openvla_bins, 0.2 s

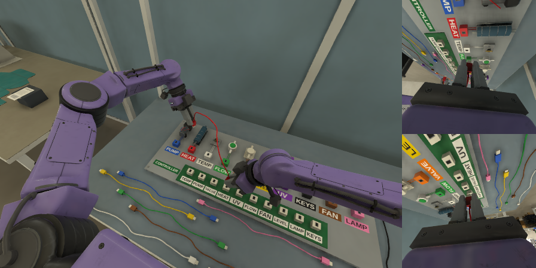R 101 160 609, -40 37 84, -60 59 -55, 15. L -39 -55 755, 37 83 42, 65 -55 52, 15. Base. Camera 691, 0 -68 -73

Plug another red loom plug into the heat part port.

132 132 147 127 117 115 0 123 155 145 127 114 110 0 128 128 128
